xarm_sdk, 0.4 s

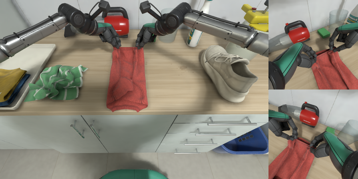R 637 -22 952, -5 44 -90, 99 11 0, 0, tips 16 43 122, 23 56 124, 6 56 124, -10 43 56, -22 42 51. L 637 78 953, -5 -45 -89, -99 10 1, 0, tips 17 -44 122, 23 -57 125, 6 -53 123, -10 -43 56, -22 -42 51. Base. Head 0 46. Camera 130 0 1295, 61 0 -80, 0 -100 0
right.set_servo_cartesian([636.7, -22.2, 951.8, -179.9, -26.5, 96.5])
right.set_gripper_position(0)
right.move_thumb(15.9, 42.7, 122.3)
right.move_index(23.3, 55.7, 124.4)
right.move_middle(6.5, 55.5, 123.9)
right.move_ring(-10.0, 42.8, 56.0)
right.move_little(-21.7, 41.6, 51.0)
left.set_servo_cartesian([637.0, 78.2, 953.1, 179.5, -27.2, -95.7])
left.set_gripper_position(0)
left.move_thumb(16.7, -44.5, 121.8)
left.move_index(23.2, -56.7, 125.0)
left.move_middle(5.9, -53.3, 123.3)
left.move_ring(-9.9, -42.9, 55.5)
left.move_little(-21.9, -41.8, 50.6)
base.move(0.0, 0.0, 0.0)
head.move(0.1, 45.9)

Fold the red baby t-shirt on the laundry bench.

right.set_servo_cartesian([636.0, -22.2, 953.1, -179.6, -26.5, 96.4])
right.move_thumb(15.9, 46.0, 121.2)
right.move_index(22.8, 53.6, 123.6)
right.move_middle(6.3, 53.1, 122.9)
right.move_ring(-10.3, 42.3, 56.3)
right.move_little(-21.4, 41.6, 51.0)
left.set_servo_cartesian([636.2, 78.0, 954.8, 179.4, -27.2, -95.7])
left.move_thumb(17.3, -57.1, 116.5)
left.move_index(21.4, -46.6, 121.0)
left.move_middle(5.8, -48.3, 120.4)
left.move_ring(-10.1, -42.9, 55.7)
left.move_little(-21.3, -41.2, 51.2)
base.move(0.2, 0.0, 0.0)
